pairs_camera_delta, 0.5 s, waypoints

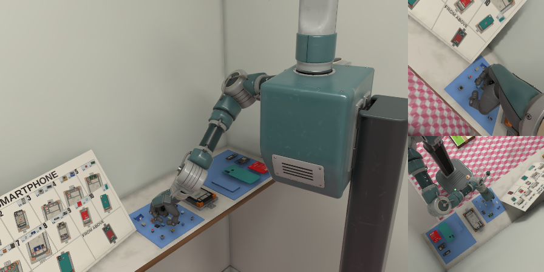R -123 280 1189, 5 91 41, -86 -17 48, 6, tips 17 32 106, 18 62 107, 6 44 74, -10 40 67, -22 39 60. Base. Camera 1630, -5 -91 -41

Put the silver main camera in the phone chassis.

position x=-9 y=+21 z=-21 rotation rx=+1.2 ry=+13.6 rz=+5.9 grip=+1 thumb thumb_x=+0 thumb_y=+0 thumb_z=-1 index index_x=+0 index_y=+0 index_z=+0 middle middle_x=+0 middle_y=+0 middle_z=+0 ring ring_x=+0 ring_y=+0 ring_z=+0 little little_x=+1 little_y=+1 little_z=+0 | base forward=+0 left=+0 turn_left=+0.0
